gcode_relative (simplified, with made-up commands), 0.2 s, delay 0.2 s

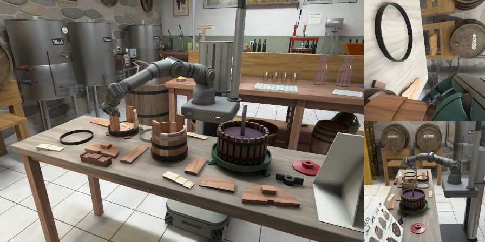R 462 -347 128, -62 -6 -79, 3 -100 5, 32, tips 12 8 104, 12 68 105, 5 38 52. Base. Camera 1339 408 514, -86 -37 -36, -39 92 0

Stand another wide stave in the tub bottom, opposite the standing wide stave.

G91 G1 X0.0 Y0.1 Z-9.1 A0.0 B0.0 C0.0 S17.0
